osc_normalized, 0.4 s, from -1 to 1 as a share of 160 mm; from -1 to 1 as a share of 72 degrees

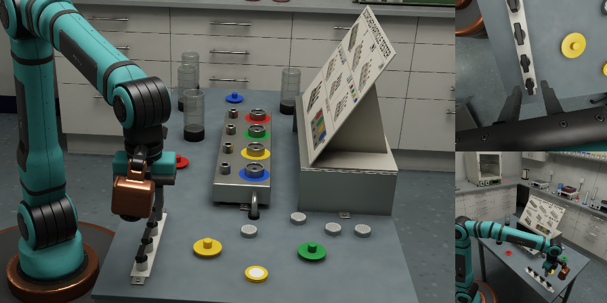R 618 -193 113, 0 1 -100, 82 57 0, 34. Base. Camera 1331 -956 753, -51 74 -44, 81 58 2

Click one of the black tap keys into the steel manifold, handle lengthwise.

[0.026, -0.116, -0.158, 0.003, 0.001, -0.020, 0.39, 0.000, 0.000, 0.000]
